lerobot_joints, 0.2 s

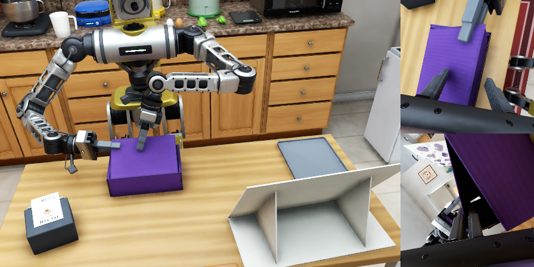R joints 15 45 -28 106 -54 50 -148, 413 -83 115, 17 98 -7, -36 -1 -93, 7. L joints 79 29 -81 117 -109 76 -6, 399 -6 118, 23 -35 -91, -97 2 -25, 70. Torso joints 388. Base. Camera 1408 75 840, -81 10 -57, 13 99 -3
{"right_j1.pos": 15.2, "right_j2.pos": 44.6, "right_j3.pos": -28.2, "right_j4.pos": 105.8, "right_j5.pos": -53.9, "right_j6.pos": 50.2, "right_j7.pos": -148.4, "right_grip.pos": 6, "left_j1.pos": 79.0, "left_j2.pos": 29.3, "left_j3.pos": -81.2, "left_j4.pos": 117.3, "left_j5.pos": -109.4, "left_j6.pos": 76.1, "left_j7.pos": -6.4, "left_grip.pos": 63, "t1.pos": 387.6, "forward.pos": 0.0, "left.pos": 0.0, "turn_left.pos": 0.0}

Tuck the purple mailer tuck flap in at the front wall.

{"right_j1.pos": 13.6, "right_j2.pos": 44.5, "right_j3.pos": -27.0, "right_j4.pos": 105.4, "right_j5.pos": -53.0, "right_j6.pos": 49.9, "right_j7.pos": -149.8, "right_grip.pos": 16, "left_j1.pos": 79.8, "left_j2.pos": 29.3, "left_j3.pos": -80.2, "left_j4.pos": 118.6, "left_j5.pos": -105.6, "left_j6.pos": 77.8, "left_j7.pos": -5.7, "left_grip.pos": 63, "t1.pos": 388.2, "forward.pos": -0.2, "left.pos": 0.0, "turn_left.pos": 0.0}
